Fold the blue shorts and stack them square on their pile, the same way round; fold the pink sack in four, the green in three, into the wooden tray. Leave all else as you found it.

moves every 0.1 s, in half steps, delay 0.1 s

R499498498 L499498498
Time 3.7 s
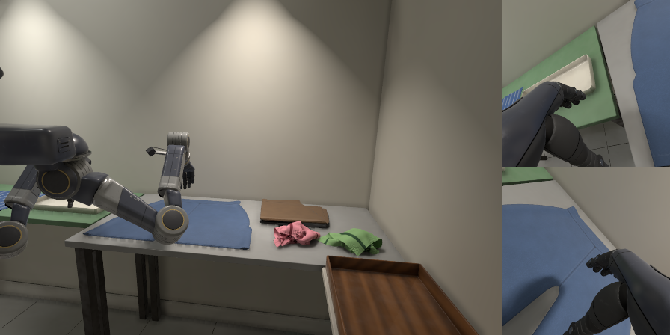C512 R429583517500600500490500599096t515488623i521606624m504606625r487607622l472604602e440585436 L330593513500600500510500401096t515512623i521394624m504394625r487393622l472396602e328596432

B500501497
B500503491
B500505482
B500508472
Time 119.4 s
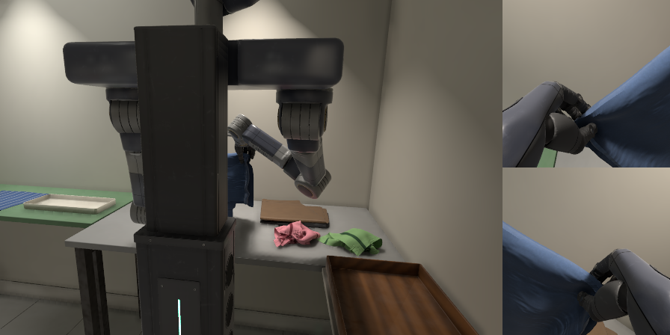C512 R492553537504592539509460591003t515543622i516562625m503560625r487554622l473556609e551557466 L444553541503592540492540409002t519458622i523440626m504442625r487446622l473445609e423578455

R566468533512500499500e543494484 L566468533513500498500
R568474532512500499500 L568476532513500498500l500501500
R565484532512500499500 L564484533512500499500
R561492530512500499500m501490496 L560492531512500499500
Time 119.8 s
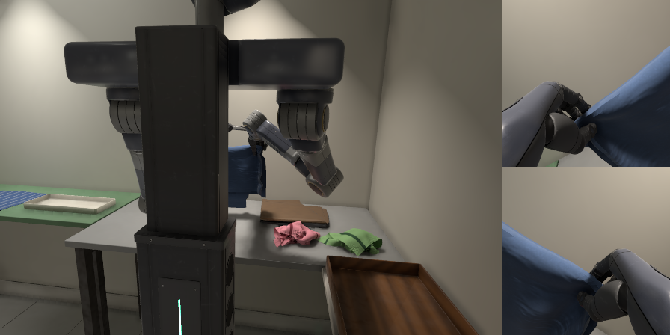C512 R506547545505588547509453588003t515543622i516562625m503560625r487554622l473556609e559557462 L459547549504588547492548412002t519458622i523440626m504442625r488446622l473445609e427575463

R558496529512500499500 L558496529512500499500
R558498529509500499500 L558500529509500499500
R560500528509500499500e527500476 L560500531509500499500
R561500530510502500500e525500477 L560500531509500499500
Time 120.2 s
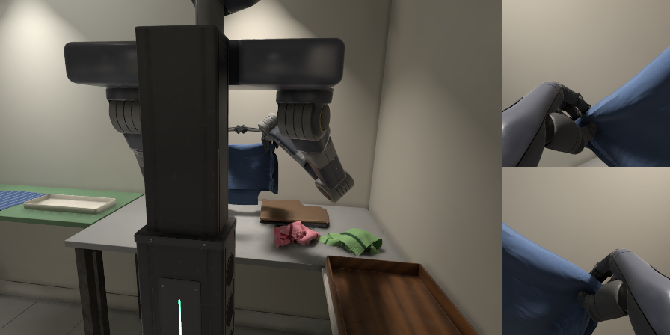C512 R519546552506585553508447584003t515543622i516562625m504560625r487554622l473556609e565558456 L472547557505585553492553416002t519458622i523440626m504442625r488446622l473446609e431573467

R562498531510500500500e520500480 L560498531510500500500
R560498531509500499500e520498483 L560498531510500500500
R561498530509500499500 L560498531509500499500
R561498532509500499500i504477491 L560498531509500499500
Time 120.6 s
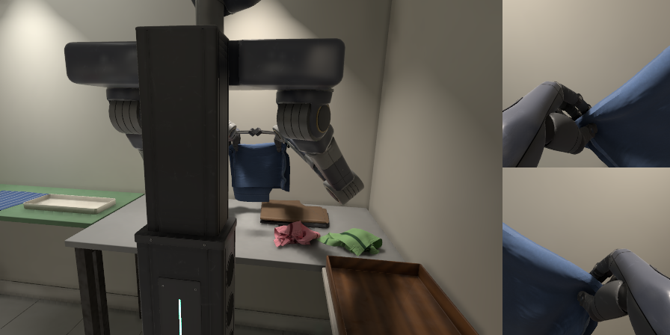C512 R533546560506581558508441581003t515543622i516562626m504560625r487554622l473556609e570558452 L485547565505581559492559419002t519458622i523440626m504442625r488446622l473446609e436569472

R561498532509502499500 L560498531509500499500
R560498531507500500500 L559500534509502499500
R560498531507500500500t501529484m501489495l500499500 L559500534509502499500
R559498534507500500500e518482501 L558498532506500498500
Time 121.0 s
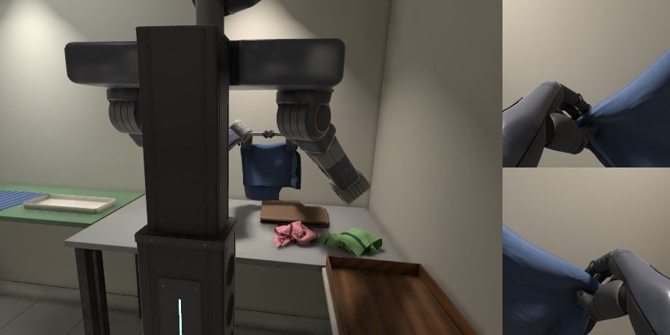C512 R547547568506578562507437577003t519543622i526561626m504560625r487554622l473556609e573556450 L499547573505577563492563423002t519458622i523440626m504442625r488446622l473446609e442564477

R559498534507500500500e520478503 L558498532506500498500
R558500532507500500500e516480505 L556500533509500499500
R555504531507500500500e513480508 L555504534509500499500
R554508533506500498500e510480510 L552506534506500498500
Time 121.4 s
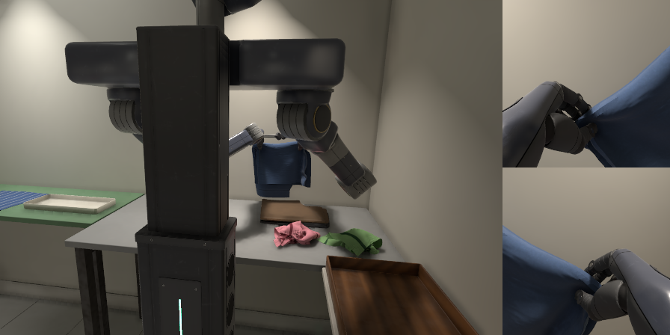C512 R560547576506575566507433574003t520543622i526561626m505560625r487554622l473555609e577551451 L512547581506574567493567426002t519458622i523440626m504442625r488446622l473446609e450556482

R547508530506500498500e507480512 L544508530504500499500
R537508523506500498500e507482512 L537510523504500499500
R526506516 L526506516
R518502511 L517502510503500498500
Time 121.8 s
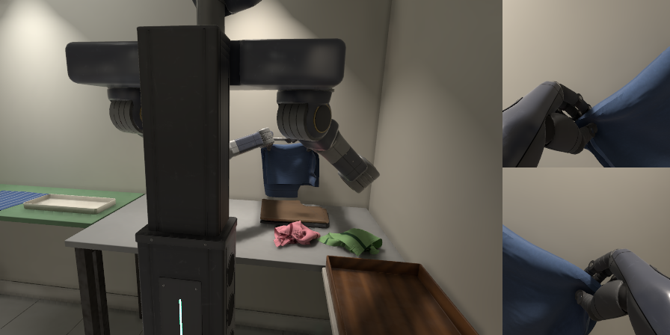C512 R570550583507572569507431572003t520543622i526561626m505560625r487554622l473555609e579547453 L522550588506572569493569428002t519458622i523440626m504442625r488446622l473446609e457548485

R506500505503500500500 L506500505
hold
hold
hold
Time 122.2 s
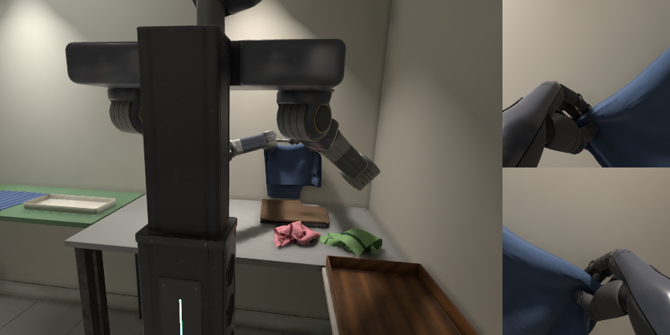C512 R572550584507571570507430571003t520543622i526561626m505560625r487554622l473555609e579547453 L524550589506571570494570429002t519458622i523440626m504442625r488446622l473446609e458547486

hold
hold
R495496496 L495496496
L494496495
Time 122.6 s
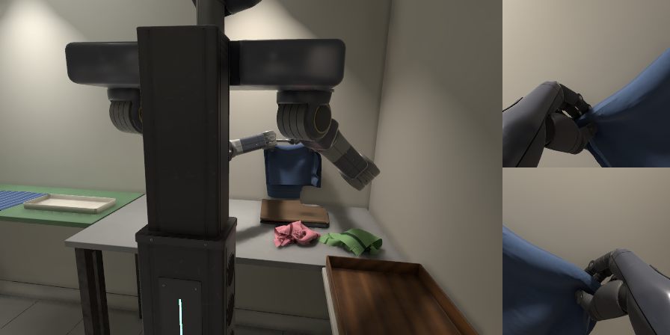C512 R572550584507571570507430571003t520543622i526561626m505560625r487554622l473555609e579547453 L524550589506571570494570429002t519458622i523440626m504442625r488446622l473446609e458547486

hold
hold
hold
hold
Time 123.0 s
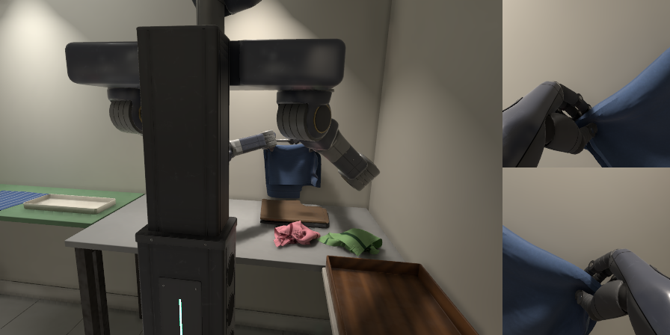C512 R572550584507571570507430571003t520543622i526561626m505560625r487554622l473555609e578547453 L524550589506571570494570429002t519458622i523440626m504442625r488446622l473446609e457547485

hold
hold
hold
R495504496 L496502495
R491512494 L495510494503502500500
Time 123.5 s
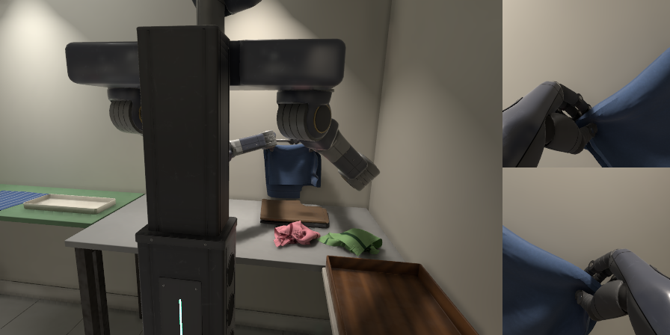C512 R572550584507571570507430571003t520543622i526561626m505560625r487554622l473555609e578548453 L524550589506571570494570429002t519458622i523440626m504442625r488446622l473446609e457547485

R490520493502498499500 L496518491
R490524490 L495522489
R494530485 L496528481
R493532478 L494532475
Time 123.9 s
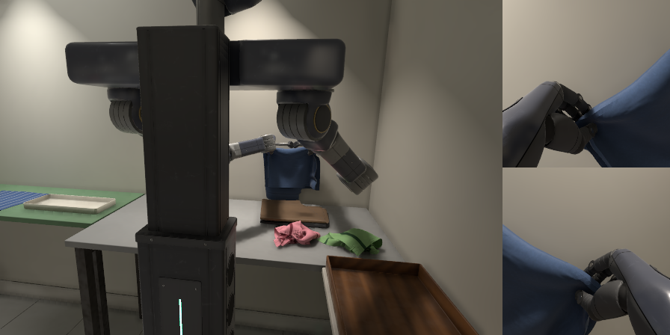C512 R571555583507571570506430571003t520543622i526561626m505560625r487554622l473555609e576552451 L524555587507571570493571430002t519458622i523440626m504442625r488446622l473446609e456551484

R493532470 L495532469
R495532466 L494530465
R494530462 L493530460
R495530459 L495530459498500501500
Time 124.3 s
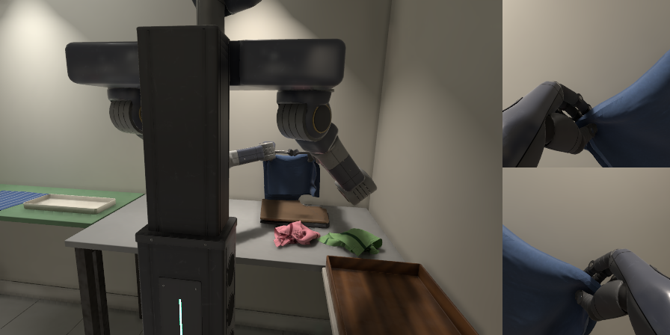C512 R570563577507571570506429571003t520543622i526561626m505560625r487554622l473555609e574559444 L523563581507571570493571430002t519458622i523440626m504442625r488446622l473446609e453557479

R494530458498500501500 L495530459
R495530456 L494530458
R495530456 L494532458
R495528459499500498500 L495530459499500498500
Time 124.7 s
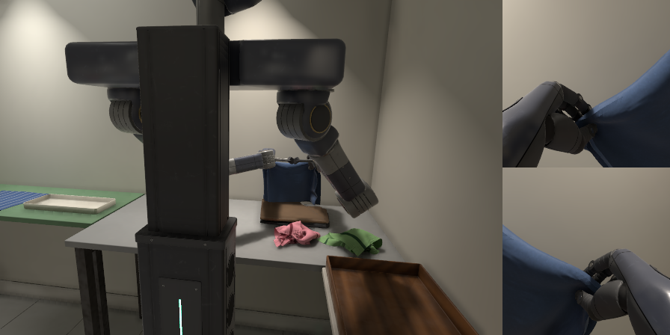C512 R570570568507571570507430571003t520543622i526561626m505560625r487554622l473555609e572565435 L522570572506571570492570429002t519458622i523440626m504442625r488446622l473446609e450563474

R494530462 L496530461t501471484
R494530462497500500500 L496532464
R496532464 L494534465498500501500
R494532465 L494532465
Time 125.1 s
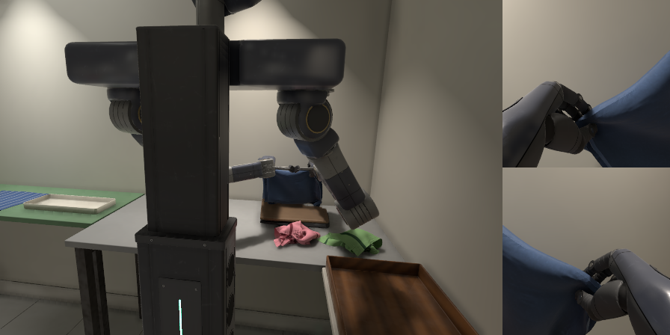C512 R569577559507572569507431572003t520543622i526561626m505560625r487554622l473555609e569569427 L522577564507572569493570429002t519458622i524440626m504442625r488446622l473446609e447568469

R494532465498500501500 L496532464497500500500
R497532465496500501500 L494532465
R497532465 L494534465497500500500
R494532465497498500500 L495534466496500501500
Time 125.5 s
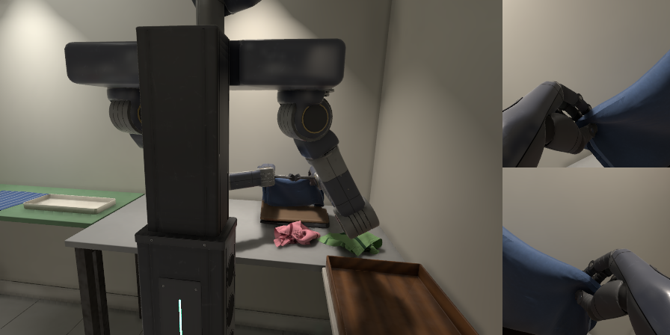C512 R569585552507573568507432573003t520543622i526561626m505560625r487554622l473555609e566572419 L521585556507573568493568427002t519458622i524440626m504442625r488446622l473446609e445571465

R494534465497498500500 L495532466
R497534465496500501500 L494532465497498500500
R495532466r500499500 L494532465497500500500
R494532465497500500500 L496534464496500501500
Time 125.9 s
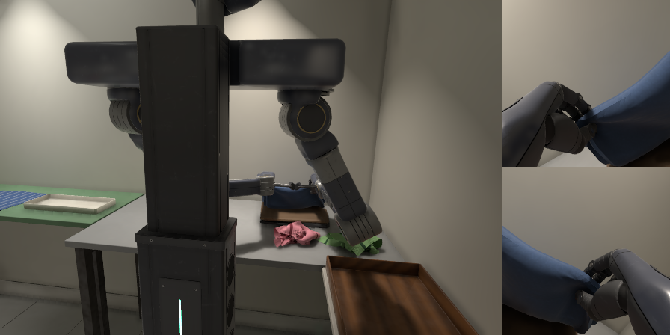C512 R568593544506575566507434575003t520543622i526561626m505560625r487554622l473555609e564573412 L521592549506575566493566426002t519458622i524440626m504442625r488446622l473446609e443574461

R496532464496500501500 L497532465
R496532464496500501500 L497532465496500501500
R497532465496500501500 L495532466
R497530465496500501500 L494532465496500501500
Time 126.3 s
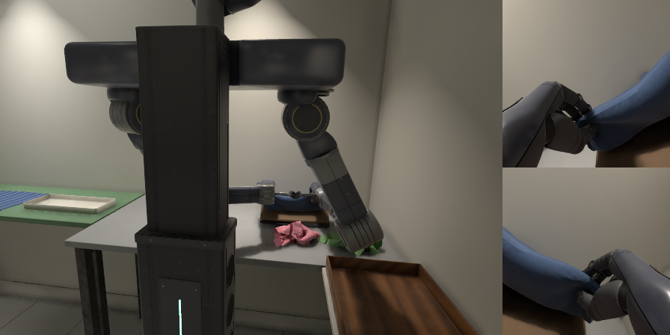C512 R568600537506577564507436576003t520543622i526561626m505560625r487554622l473555609e562573406 L520600541506577564492564423002t519458622i524440626m504442625r488446622l473446609e441576457

R496526468496498501500 L495528469
R497522475496498501500 L496522474497500500500
R499516481 L497516480497500500500
R497512485497500500500 L499510486
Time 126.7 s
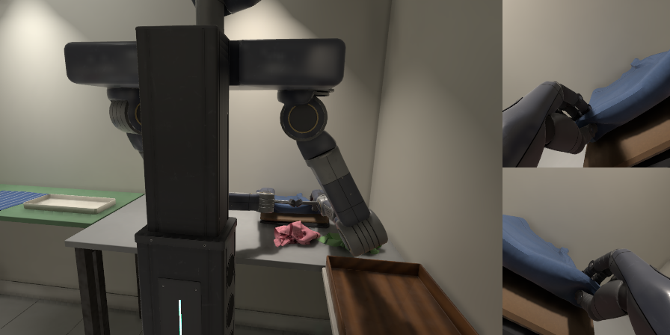C512 R567606531506578562507438578003t520543622i526561626m505560625r487554622l473555609e563572401 L520606535506578562492562422002t519458622i524440626m504442625r488446622l473446609e440577455

L497506492
R496500495
Lr500502499
hold
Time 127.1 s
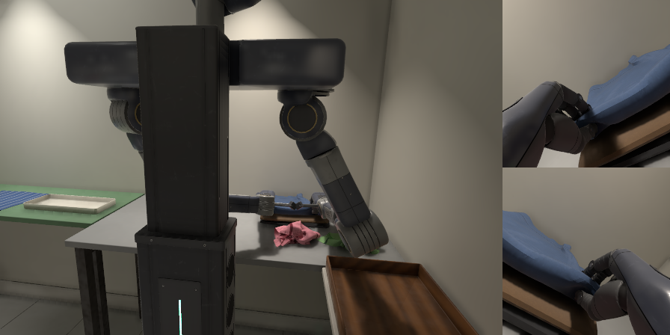C512 R567608530506579561507438579003t520543622i526561626m505560625r487554622l473555609e562572401 L520607534506579562492562422002t519458622i524440626m504442625r488446622l473446609e440577454

hold
hold
L499498498
L499500498
L499500498
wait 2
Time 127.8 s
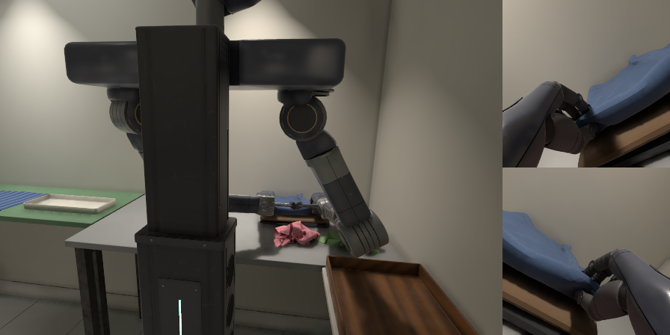C512 R567608530506579561507439579003t520543622i526561626m505560625r487554622l473555609e562572401 L520608534506579562492562422002t519458622i524440626m504442625r487446622l473446609e440577455

R496498495 L496500495
R494500492 L494500492
R493502490 L493502490
R491502487 L492502489500498500500
R491502487 L491502487
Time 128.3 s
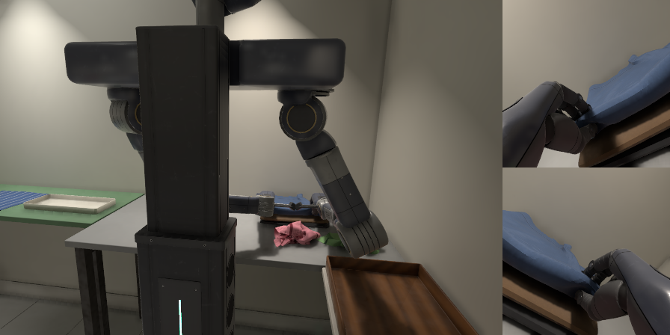C512 R567608528506579561507439579003t520543622i526561626m505560625r487554622l473555609e561573399 L519608533506579561492562422002t519458622i524440626m504442625r487446622l473446609e440577454

R492502489 L491502487m501511495
R492502489 L492502489
R493500490 L493502490
R495500494
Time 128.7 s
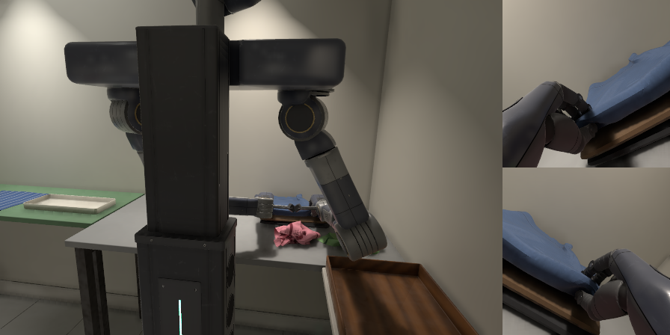C512 R565609526506579561507438578003t520543622i526561626m505560625r487554622l473555609e559573397 L518609531505579562493562422002t519458622i524440626m504442625r487446622l473446609e438578452

Lt501470484
hold
Li496522491
hold
R496498498500502500500 Li498522491
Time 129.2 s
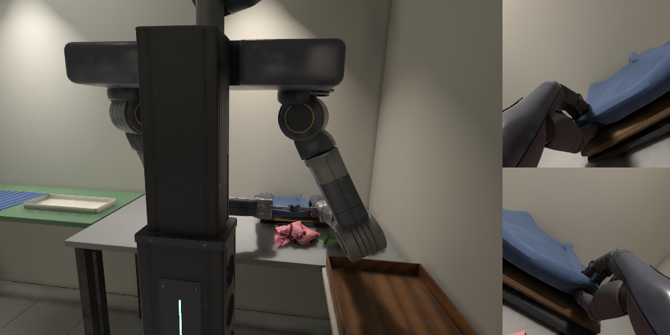C512 R565609526506579561507438578003t520543622i526561626m505560625r487554622l473555609e559573397 L518609530505579562493562422001t518457622i520439626m504442625r487446622l473446609e438578452

Rt499521490i494482493m500492496r500501500l500502500 L496498498497500500500t501479490i501517494m501507497r500500499l500498500
R498496497497500500500t497504498i495492497m500498498r500505500l500506500 L496496498494500499500t498496499i500507498m500501499r500496500l500494500
R498494497494500499500t496490502i497500499m500502500r501508499 L498494497496500501500t496510502i498499499m500496500r500492499l499491500
R498492497494500502500t497489502i499500499l500506500 L499494496496500501500t496510502l500493500
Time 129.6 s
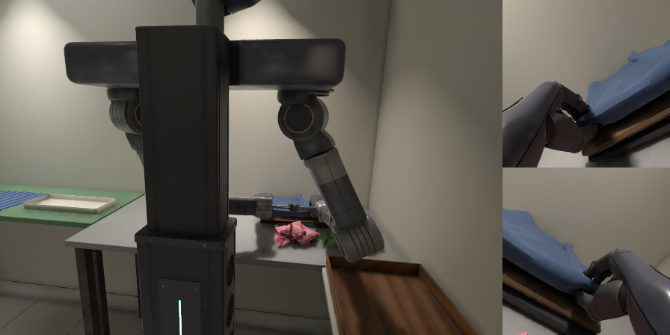C512 R565609526506580560507440579005t517541622i522561626m504560625r487557622l473559609e559573397 L518609530506580560493560420004t518459623i521439626m504441625r487443622l473442609e438578452

R498492497496500501500t497487502i499505500m499505501r500506500l500507500 L499494496496500501500t497513501i500495500m500494500r500493500l500493500
R499494496496500501500t498490501m499504500l500506500 L498494497496500501500t498509500i500496500m500497500r500497500l500496500
R498494497496500501500t500494500i500505500m500505500r500505500l500506500 L498492497496500501500t499506500i500495500m500495500r500495500l500495500
R498494497496500501500t500499500 L496494498494500499500t500502500m500497500l500496500
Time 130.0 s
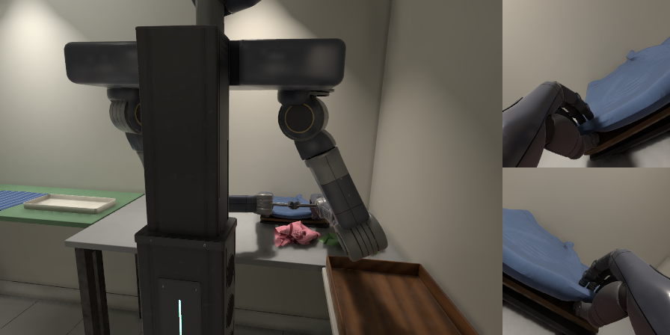C512 R565608525506582557508443582024t514526625i521565625m504565625r487565622l473567609e561572397 L518608529505582557492557418023t514473624i521435625m504435625r487435621l472434609e438578452

R498494497496500501500t501499500i500504500m500504500r500504500l500504500 L496494498t501502500i500496500m500496500r500495500l500495500
R498492497497500500500t500498500i500504500m500504500r500504500l500504500 L498494497497500500500t501502500i500497500m500497500r500496500l500496500
R498494497497500500500t500497500i500504500m500504500r500504500l500504500 L498494497496500501500t500503500i500496500m500496500r500496500l500496500
R498494497494500499500t500497500m500503500r500503500l500503500 L498494497496500501500t500503500i500497500r500497500l500497500
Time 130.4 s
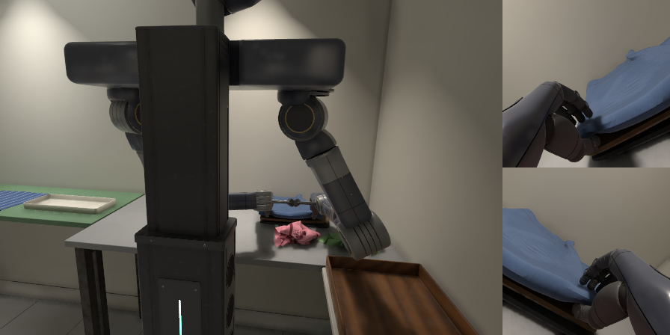C512 R565607524505584555508445583031t515524625i521570625m504570625r488570622l473572610e562572397 L517607529505584554492554416030t515476624i521431625m504431625r487430621l472428609e438578452

R498494497494500499500t500496500i500503500m500503500r500504500l500504500e515492504 L499494498496500501500t500504500i500496500m500496500r500497500l500496500
R498492497496500501500t500496500i500503500m500503500e518490504 L499494498494500499500t500504500m500497500r500497500
R498490497490500503500t500495500i500504500m500504500r500504500l500504500e520490507 L498488497490500500500t500505500i500496500m500496500r500496500l500496500
R498484494484500502500e528486512 L498484494484500502500m500497500
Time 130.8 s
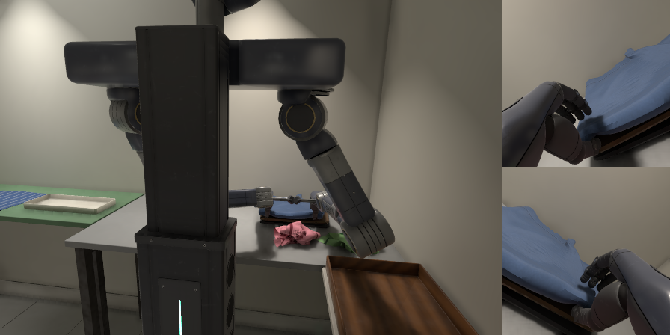C512 R565606524505586551509449586039t515520625i521574625m504574625r487575622l473576610e565570398 L517606529505586550492550414039t515480624i521426625m504426625r487426621l472424609e438578452

R496476491483500500500t500496500i500504500m500504500r500504500l500504500 L499476491482500503500t500504500i500496500m500496500r500496500l500496500
R496468488483500500500 L498470487482500503500t500503500i500497500m500497500
R495460484482500503500t500496500i500504500m500504500r500504500l500504500 L495460484481500501500t500504500i500496500m500496500r500496500l500496500
R497452480482500503500 L495452479481500501500i500497500m500497500
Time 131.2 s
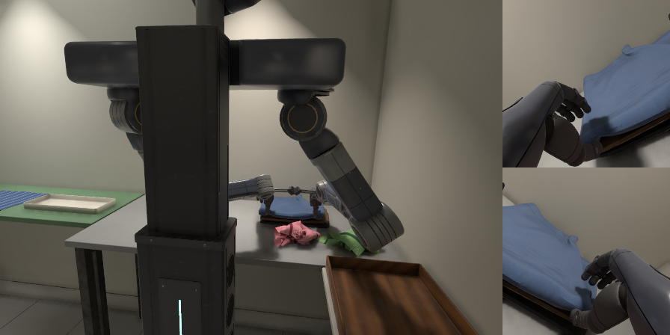C512 R565601522504592539509461592048t515516625i521578625m504578626r487579622l472581610e573565400 L517601526503592538491538408048t515485624i521422625m504422625r487421621l472419609e440577454

R495444476481500501500t500496500i500504500m500503500r500504500l500504500 L495446476481500501500t500504500i500496500m500496500r500497500l500496500
R494442475481500501500m500503500 L496442474481500501500i500497500r500497500e519488523
R494442475481500501500t501496500i500504500m500504500r500504500l500503500 L497440475484500502500t500504500i500497500m500497500r500496500l501497500
R494444475481500501500r500503500l500503500 L495444476482500503500i500497500m500497500r500496500l501497500
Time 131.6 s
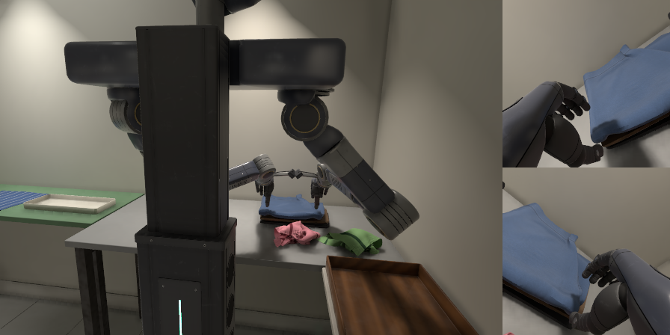C512 R564589516503597525510475596056t514511625i521582625m504582625r487583622l472585610e582558404 L517589521503597525491525404056t515489624i521418625m504418625r487417621l472415609e444575458

R496450478482500503500t500496500i500503500m500503500r500503500l500503500 L495452479481500501500t500504500i500497500m500496500r500497500
R497460482484500502500r500502500 L497460482484500502500l500498500
R496478491490498500500 L497476490490500503500m500499500
R498492497m500501500 Li500499500
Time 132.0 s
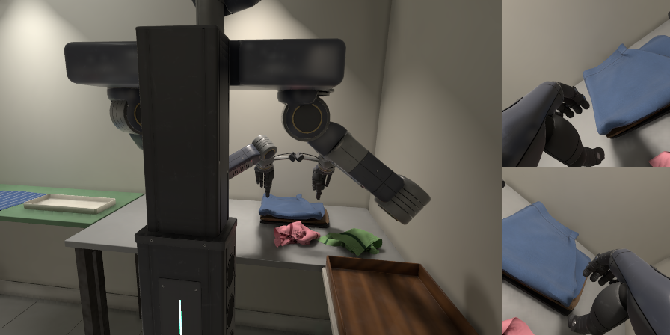C512 R563580512502599513510487599063t515507625i521586625m504586625r487586622l472589609e588552408 L516580516501599513490513401063t515493625i521414625m504414625r487414621l472411609e449572461

hold
hold
B499500500
B491500500
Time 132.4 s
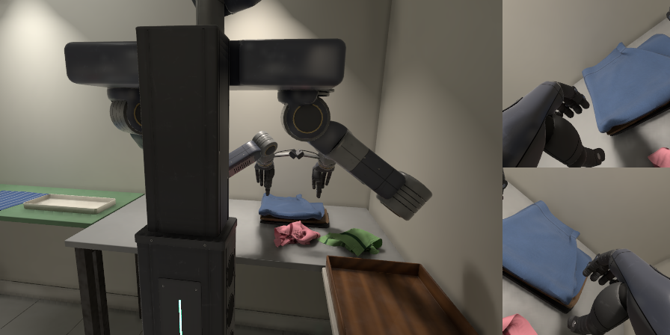C512 R563579511502599512509487599064t515507625i521586625m504586625r487587622l472589609e588551408 L516579516501599512490512401064t515493625i521414625m504414625r487414621l472411609e449572461

B476501500
B461502500
L497492485502500499500 B452503500
B452503500
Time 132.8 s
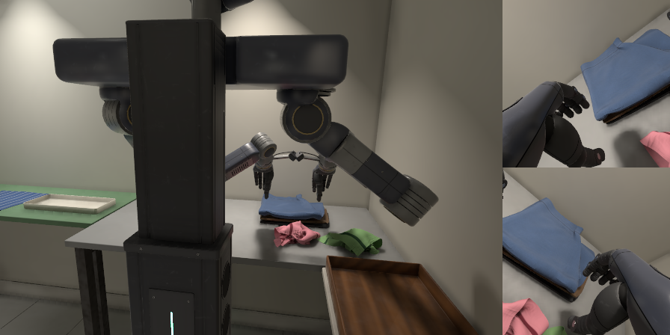C512 R561579497502599512509488599064t515507625i521586625m504586625r487587622l472589609e585552393 L513579502501599512490512401064t515493625i521414625m504414625r487414621l472411609e446572446

B461502500
Rl500501500 B476501500
hold
hold
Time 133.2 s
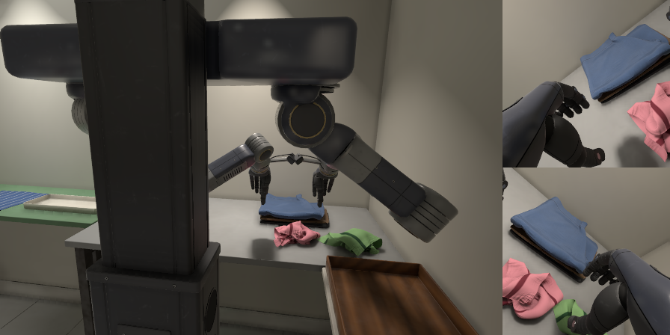C512 R558579484502599513509487599064t515507625i521586625m504586625r487587622l472589609e582552382 L511579489501599512490512401064t515493625i521414625m504414625r487414621l472411609e444571435

hold
hold
hold
hold
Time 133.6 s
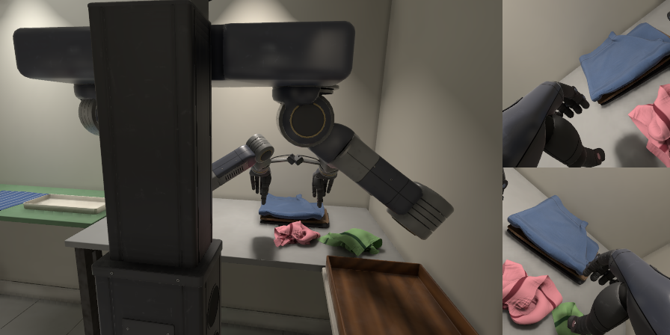C512 R558579486502599512509487599064t515507625i521586625m504586625r487587622l472589609e583552383 L511579491501599512491512401064t515493625i521414625m504414625r487414621l472411609e444572436

hold
hold
hold
hold
